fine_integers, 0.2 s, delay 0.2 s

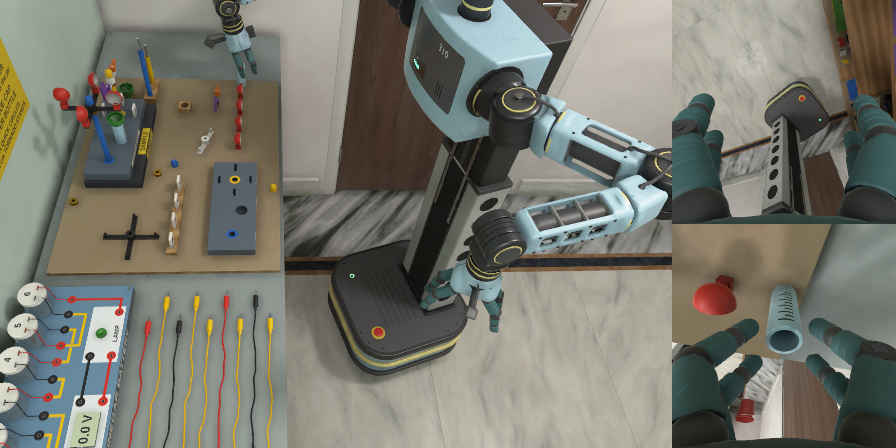R 397 -529 79, -21 0 -98, -2 -100 0, 41, tips 19 -28 131, 19 28 131, -19 29 131, -19 -29 131. L 252 469 239, 0 0 -100, 77 -64 0, 112, tips 19 66 131, 19 -66 131, -19 -66 131, -19 66 131. Base. Camera 727 839 1139, -28 -55 -79, -93 36 8
39663,-52937,7887,31232,-386,-3319,4075,1858,-2846,13114,1857,2849,13096,-1857,2850,13095,-1857,-2850,13095,25165,46891,23911,28452,13243,-32,11170,1857,6611,13104,1857,-6614,13101,-1857,-6613,13101,-1857,6615,13101,0,0,0

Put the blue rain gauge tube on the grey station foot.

39652,-52942,7898,31233,-385,-3315,2437,1858,-1973,13112,1857,1997,13095,-1857,1999,13095,-1857,-1999,13094,25148,46881,23918,28444,13239,-35,11170,1857,6611,13103,1857,-6614,13101,-1857,-6613,13101,-1857,6615,13100,0,0,0
